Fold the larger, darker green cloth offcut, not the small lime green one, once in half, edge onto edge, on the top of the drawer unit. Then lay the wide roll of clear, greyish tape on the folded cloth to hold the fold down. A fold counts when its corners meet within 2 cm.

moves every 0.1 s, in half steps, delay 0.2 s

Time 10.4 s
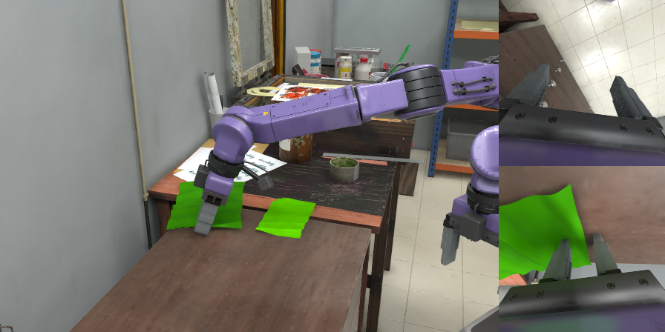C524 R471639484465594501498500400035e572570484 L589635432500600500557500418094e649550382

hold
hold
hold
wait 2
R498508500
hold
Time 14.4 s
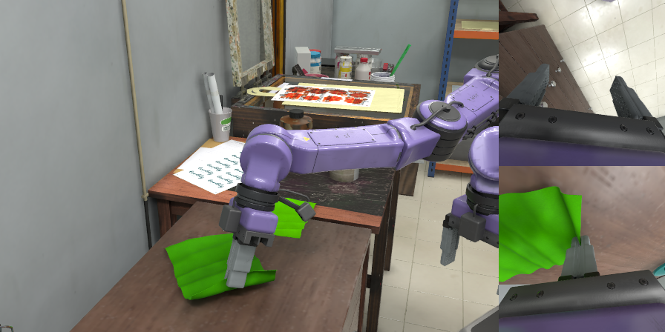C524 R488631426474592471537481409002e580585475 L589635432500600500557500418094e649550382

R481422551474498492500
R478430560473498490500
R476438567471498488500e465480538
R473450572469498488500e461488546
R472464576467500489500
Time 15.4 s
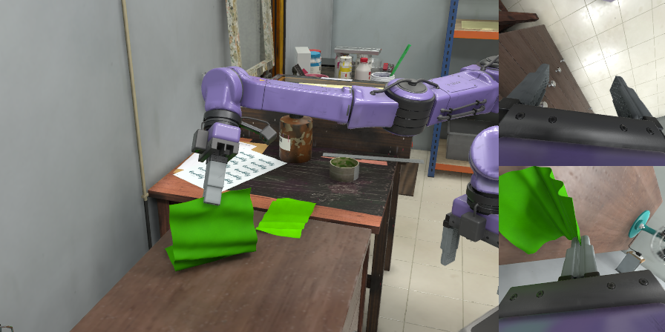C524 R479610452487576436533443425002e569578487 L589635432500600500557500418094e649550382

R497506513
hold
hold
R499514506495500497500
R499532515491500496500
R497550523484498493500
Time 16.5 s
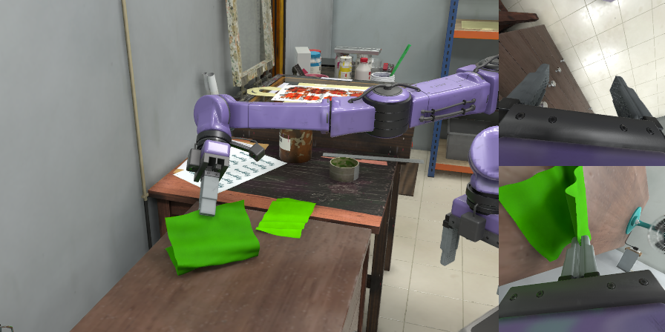C524 R475622463493564423529428437002e563584500 L589635432500600500557500418094e649550382

R497548513493500497500
R496542509494500499500
R497526507
hold
hold
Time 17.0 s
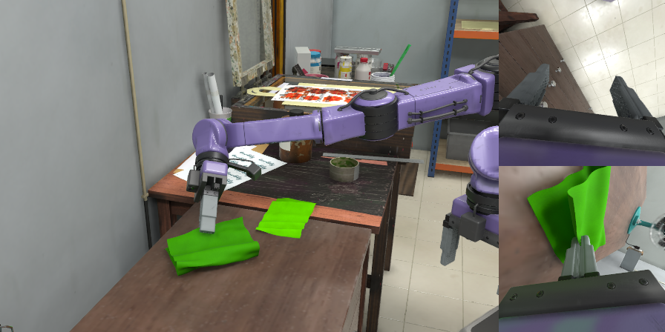C524 R475634467495558419527422443002e561589510 L589635432500600500557500418094e649550382

hold
R500500500500500498518
hold
hold
hold
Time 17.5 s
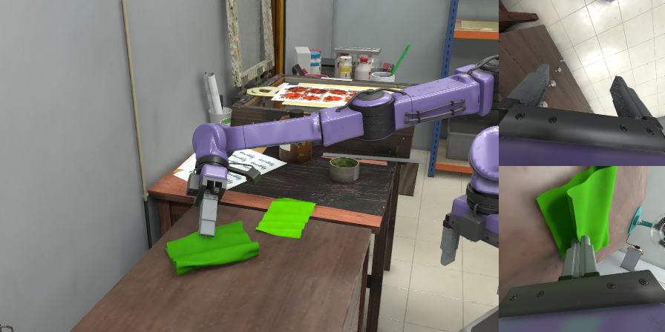C524 R475635467495558418527422443002e560590513 L589635432500600500557500418094e649550382

R500494508500502502500
R495486524500508500500
R495472540504510501503
R497456550511512502500
R504436556517510502506
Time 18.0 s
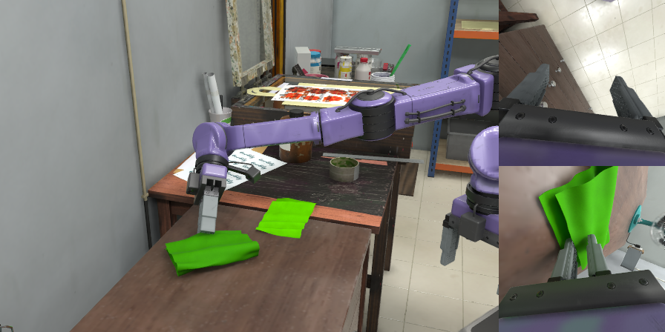C524 R474634469494557418525422443020e561590511 L589635432500600500557500418094e649550382

R515420560525508503500
R534418568531508503508e523484436
R555430574535508502500
R575452578533506503508
R589472579531506503500e541498427
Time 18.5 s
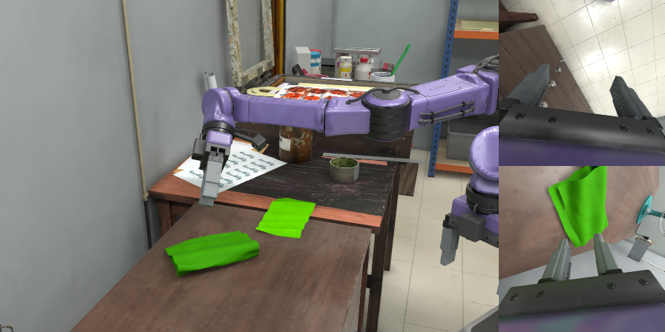C524 R476621481486568428522431431036e564585498 L589635432500600500557500418094e649550382

R597486579531506501508e544482429
R604492580531506501500
R606494579531504499508
R604496580529504500500
R604496580529504500509
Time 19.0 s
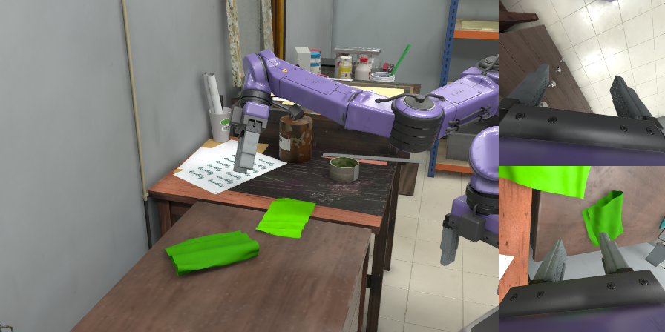C524 R494614499480582447519450415052e574584482 L589635432500600500557500418094e649550382

R604496581531506499500e537486463
R604496581533506501508
R604496581533506501500
R604496581531504499507e526522480
R606498581527504500500e515546493
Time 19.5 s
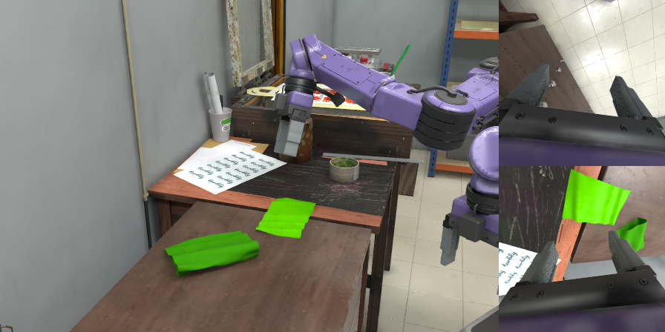C524 R517612517476591467516471406077e583580472 L589635432500600500557500418094e649551382

R585500567520504500500e506556501
R550502540512502499500e499548506
R520500516506500499509e496536509
R525504521510502498500e500538508
R553508546518504500500e507540505
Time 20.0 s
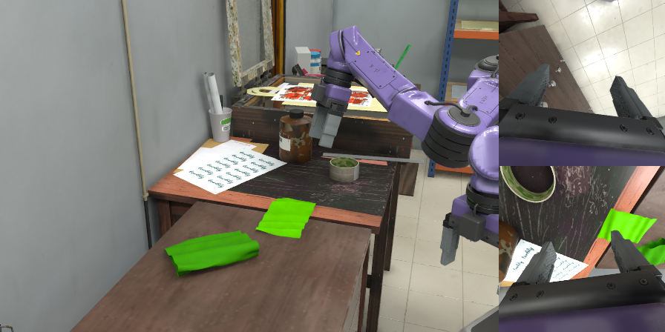C524 R536612531473595484512487402084e587587469 L589635432500600500557500418094e649550382

R575522559521504502500
R575540559515502501500
R557552545508502500500
R537552531
R520538518
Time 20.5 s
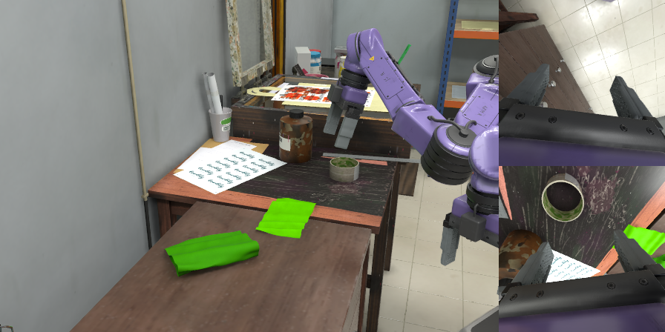C524 R548615541472596496511499401093e588596471 L589635432500600500557500418094e649550382

R510520508
hold
hold
hold
R500508498500492500500
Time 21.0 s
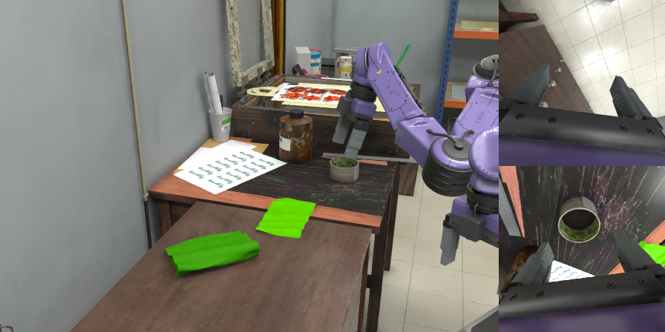C524 R553623545473596497510500401093e589602472 L589635432500600500557500418094e649550382

R500516498500484500500
R500530500500472500500e497506505
R502538500500464500500e495506505
R502544500500460500500
R504544499500460500500
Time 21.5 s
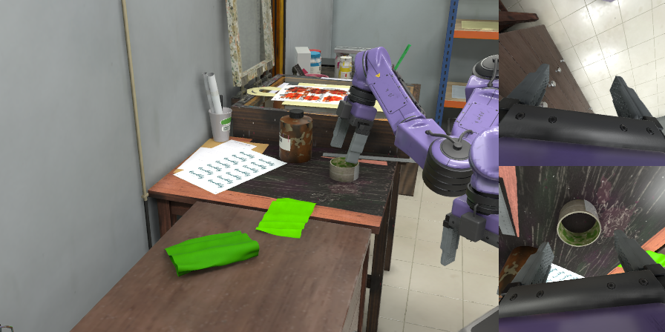C524 R553625545473596495518500402093e589602472 L589635432500600500557500418094e649550382

R502536500500466500500
R502528500500474500500
hold
R502506500
hold
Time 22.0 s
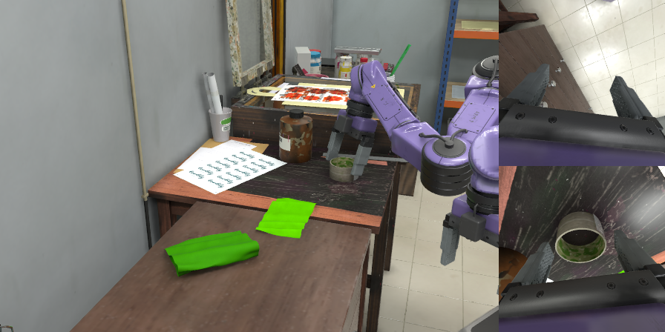C524 R553635545476596487546500411093e588602473 L589635432500600500557500418094e649550382

R502500500500500500469
R500500500
hold
hold
hold
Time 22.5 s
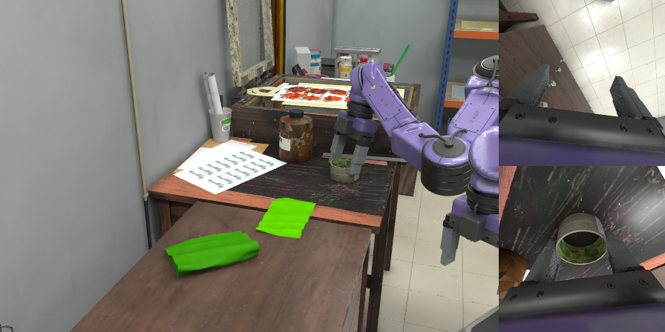C524 R553635545476596487547500412069e588602473 L589635432500600500557500418094e649550382

R500500500500500500492
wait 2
R498480498
R495458497
R483430489e484440491
R473414481e486434493
R449416466
R428430450
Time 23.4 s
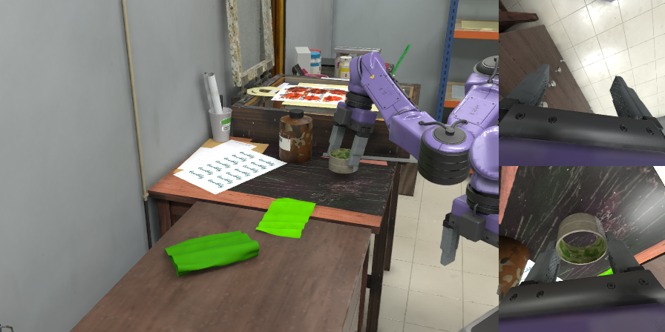C524 R552627544476596487547500412069e586596472 L589635432500600500557500418094e649550382

R409456438
R401476430e508526500
R398492426e506546507
R399498422e501552514
R402500419
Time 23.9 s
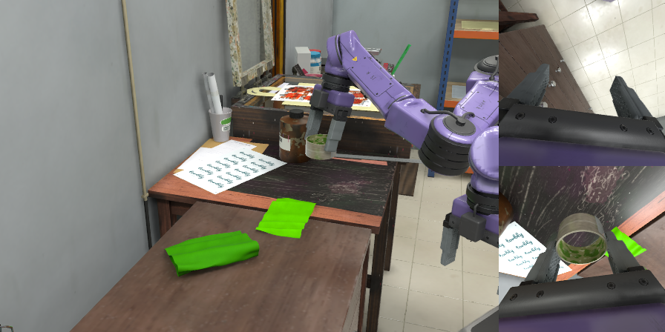C524 R537615533476596487547500412069e586591471 L589635432500600500557500418094e649550382

R405500414
R410502409e495528515
R415502404498502502500e493524516
R420504399498504502500e493524516
R426504396498506502500e492514512
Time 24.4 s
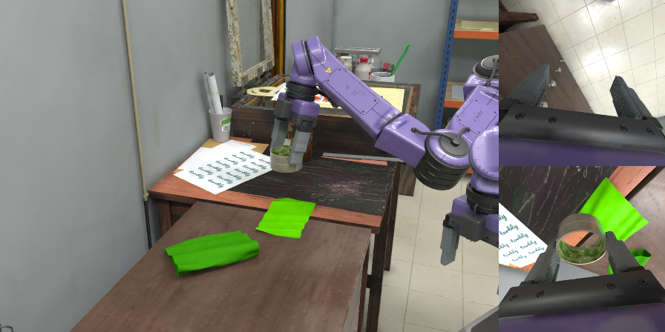C524 R515615515477596488547500412069e585599474 L589635432500600500557500418094e649550382

R431506392e490506512
R435504391498506502500e487504515
R439506391e486490509
R439508389498506502500e483476506
R438506387e475460506
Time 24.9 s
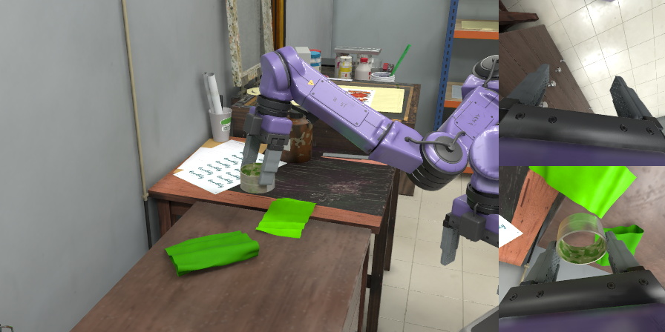C524 R498615490476596489543500410069e583602477 L589635432500600500557500418094e649550382

R439504391498506502500e473450508
R443508400e471440508
R447512409497504503500e472436512
R458528429
R469542452
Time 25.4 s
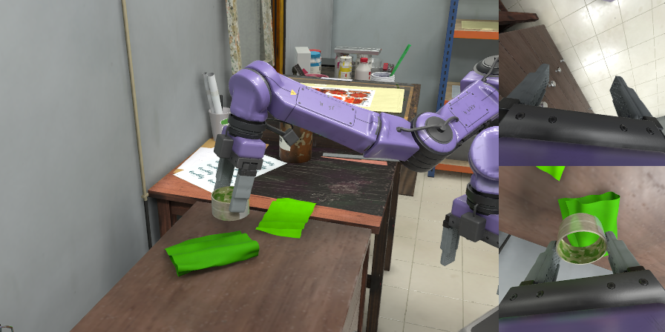C524 R485617466476597490540501408069e578593479 L589635432500600500557500418094e649550382

R480548476e492490508
R488542490
R492532502
R494524510
R495520513
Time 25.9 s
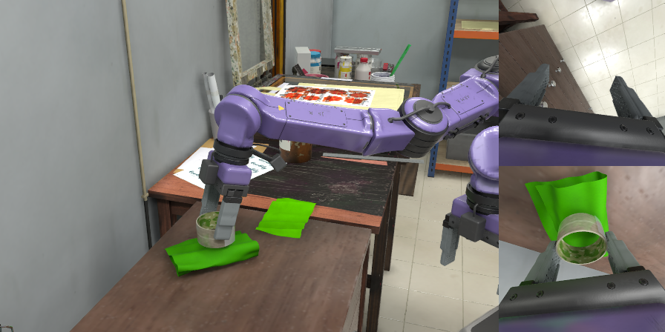C524 R479626458475596489539500408069e574586482 L589635432500600500557500418094e649550382

R493518516
R495518515
R495516515
R496512509
R497504505
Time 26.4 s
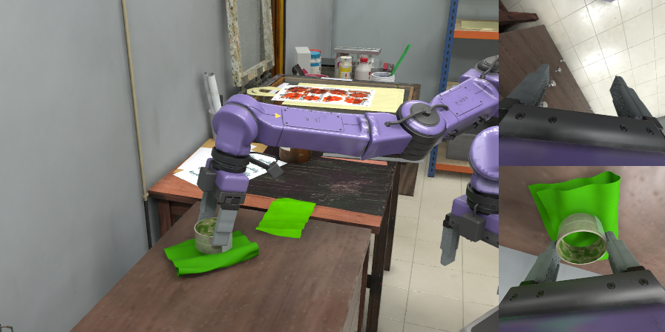C524 R478630461475596489539500408069e573588483 L589635432500600500557500418094e649550382

hold
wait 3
R500500502
R499502506
R498504509
R496504511502502500500
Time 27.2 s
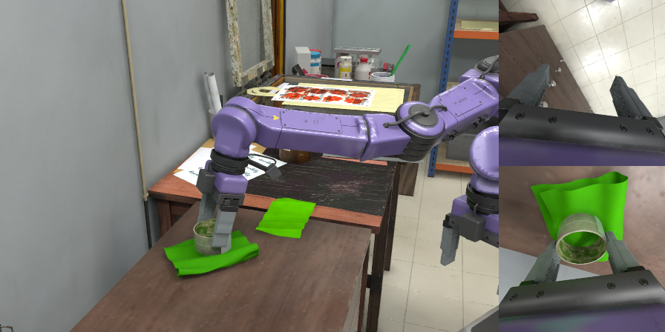C524 R477631462474596489539500408069e573589483 L589635432500600500557500418094e649550382

R496502509
R498502509
hold
hold
hold
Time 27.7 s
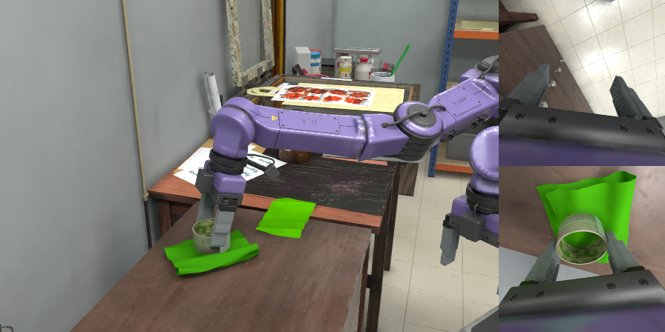C524 R476632464475596490538501408069e573589484 L589635432500600500557500418094e649550382

R500502502
R500502502500500500514
R500502500
hold
hold
R500496500
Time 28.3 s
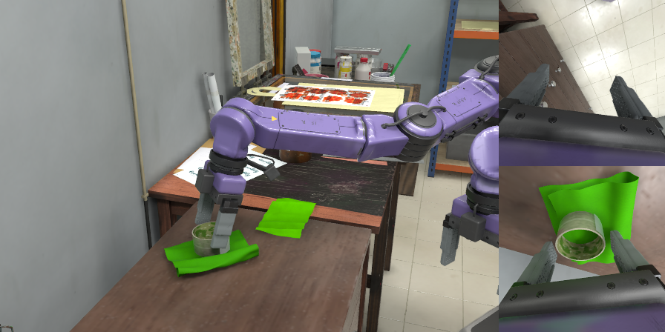C524 R476632464475596490538501408083e573589484 L589635432500600500557500418094e649550382

R500480502
R500460502
R502432502
R511414504
R532408513
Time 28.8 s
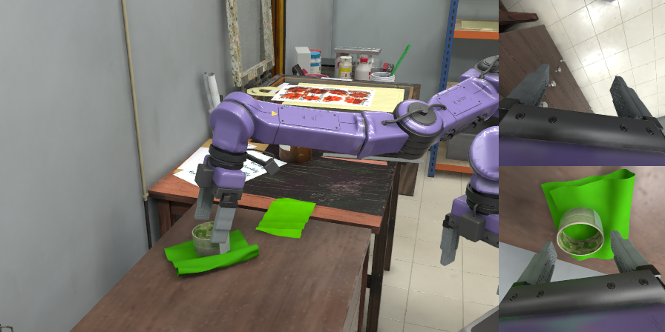C524 R476628465475596490538501408083e573588484 L589635432500600500557500418094e649550382

R556414522
R574424529e553510443
R580434529e554510447
R569450526
R554464521500500498500
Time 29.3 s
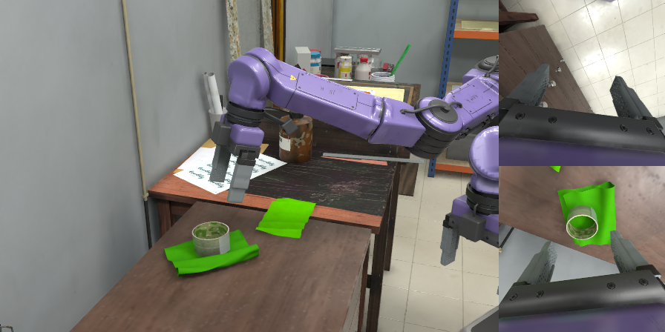C524 R484611468474596490538501408083e578585477 L589635432500600500557500418094e649550382

R531480512
hold
hold
hold
R500500502
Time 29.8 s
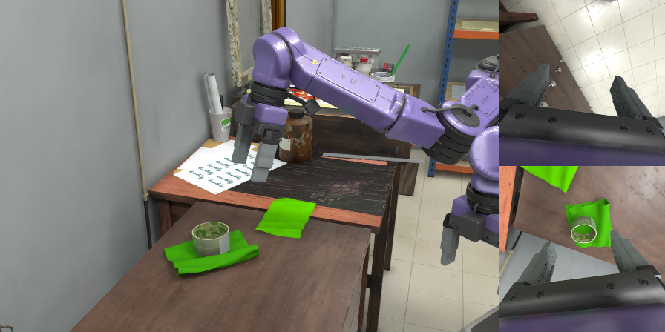C524 R495603472474596489538500408083e585585470 L589635432500600500557500418094e649550382

hold
hold
hold
hold
hold
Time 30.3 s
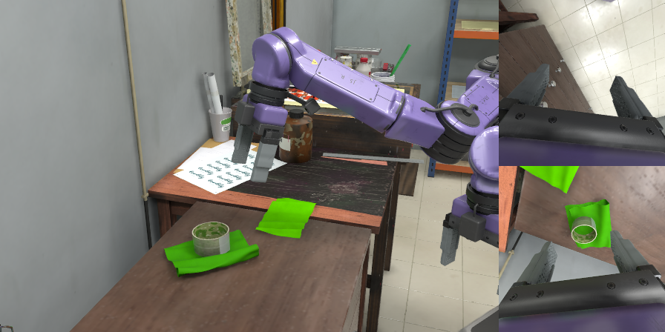C524 R495603472475596490538500408083e585585470 L589635432500600500557500418094e649550382

hold
hold
hold
hold
hold
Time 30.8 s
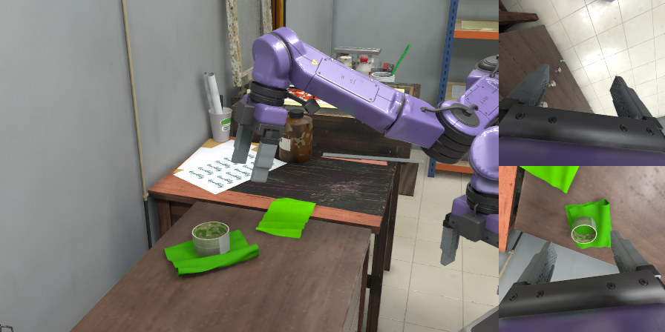C524 R495603472475596490538500408083e585585470 L589635432500600500557500418094e649550382

done
